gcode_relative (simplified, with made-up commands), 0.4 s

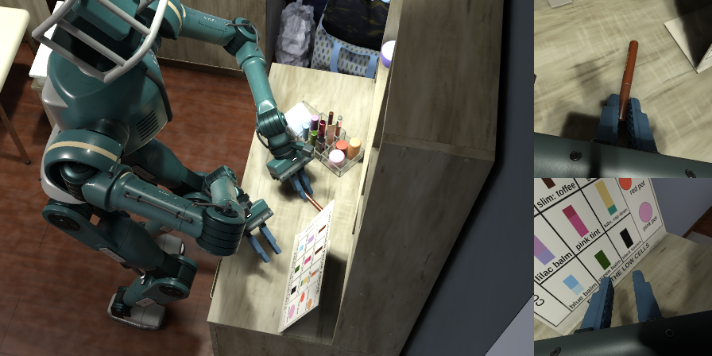R 436 -197 69, 68 -55 -48, -63 -77 -1, 24. L 487 16 16, 50 -39 -77, -62 -78 -1, 11. Base. Camera 559 -971 1722, -9 51 -86, 98 18 1

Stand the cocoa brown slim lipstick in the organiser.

T2 G91 G1 X-1.7 Y0.7 Z29.7 A-0.9 B1.1 C0.9 S0.0
